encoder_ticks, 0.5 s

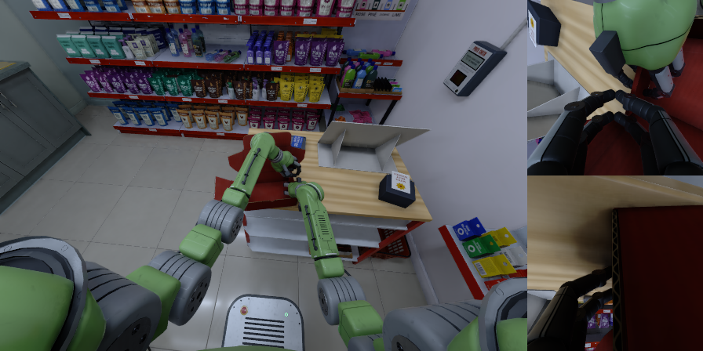R joints -10 -9 37 69 19 -65 -74, 628 -96 886, 65 14 -74, -20 98 0, 5, tips 19 -6 144, 18 15 143, -18 16 144, -18 -6 144. L joints -16 24 36 39 57 -92 -26, 651 -92 977, 21 -56 -80, -29 74 -60, 0, tips 18 6 148, 18 -7 148, -18 -8 148, -18 6 147. Torso joints 782. Base. Head 5 52. Camera 104 5 1623, 62 5 -78, 8 -100 0
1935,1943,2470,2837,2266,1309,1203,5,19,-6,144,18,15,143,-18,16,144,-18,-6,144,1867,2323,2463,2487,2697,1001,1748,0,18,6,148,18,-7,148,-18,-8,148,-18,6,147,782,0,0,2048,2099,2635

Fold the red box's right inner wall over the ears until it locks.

1935,1942,2443,2833,2246,1372,1180,0,19,0,142,18,11,142,-18,10,142,-18,3,140,1860,2342,2443,2475,2687,1023,1738,0,18,2,146,18,0,145,-18,-2,145,-18,0,145,781,0,0,2048,2099,2635
